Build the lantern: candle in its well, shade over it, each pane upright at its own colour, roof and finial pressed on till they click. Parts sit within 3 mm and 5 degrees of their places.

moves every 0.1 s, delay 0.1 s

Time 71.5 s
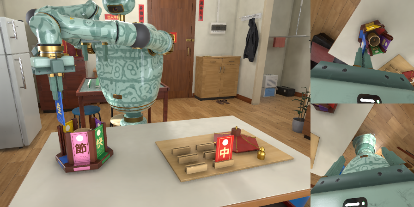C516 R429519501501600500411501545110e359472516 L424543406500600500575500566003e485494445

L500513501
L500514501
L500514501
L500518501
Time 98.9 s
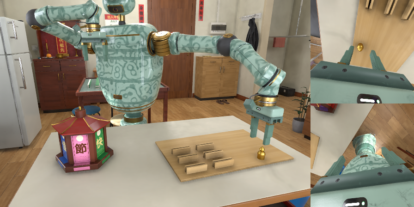C516 R430519501501600500411501545110e359472516 L593582412499600500472500596050e579503479

hold
hold
hold
hold
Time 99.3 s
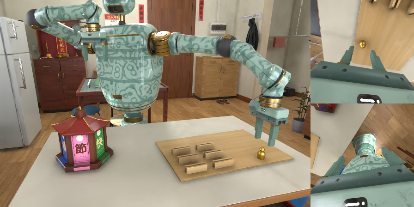C516 R430519501501600500411501545110e359472516 L595583412500600500472500596050e578504478

hold
L499500501
hold
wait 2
L499509500
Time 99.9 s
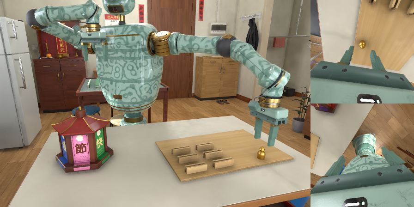C516 R430519501501600500411501545110e359472516 L595583412500600500472500596050e578503478

L499519501
L499527501
L500530500
L500525500
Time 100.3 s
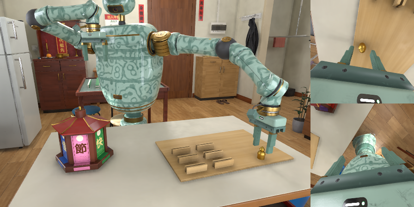C516 R430519501501600500411501545110e359472516 L595591412500600500472500596050e576506476

L501516501
L501507501
hold
hold
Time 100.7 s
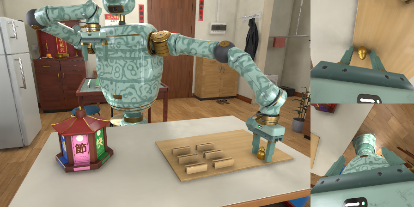C516 R430519501501600500411501545110e359472516 L595598412500600500472500596050e574509473

hold
L500499500500500500460
L500499500500500500460
L499499500500500500468
hold
